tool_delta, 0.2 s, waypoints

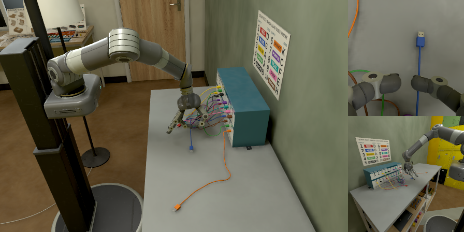R 57 801 1092, 15 94 -29, -98 17 4, 13, tips 0 -19 158, 30 123 159, 0 17 160, -30 123 159. Base. Camera 893, -3 55 83, 100 5 0

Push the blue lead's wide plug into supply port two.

R507508531484500507500t500500500i500503497m500500500r500502498 B500500500
